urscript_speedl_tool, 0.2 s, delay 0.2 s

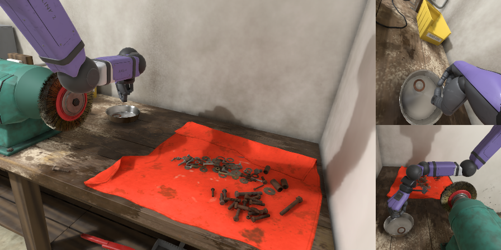R -249 381 1048, 7 100 3, -44 0 90, 0, tips 17 37 104, 19 56 103, 7 36 87, -8 32 78, -18 32 70. Base. Camera 467, 3 41 91, 100 -8 0

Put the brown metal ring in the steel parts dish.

speedl(in_tool([-0.005, -0.033, -0.035, 0.00, 0.00, 0.00]), a=5)
rq_move(219)
set_thumb([-0.005, -0.088, 0.005])
set_index([-0.016, 0.107, 0.016])
set_middle([0.000, 0.000, 0.000])
set_ring([0.000, 0.000, 0.000])
set_little([0.000, 0.000, 0.000])
set_base([0.000, 0.000, 0.00])
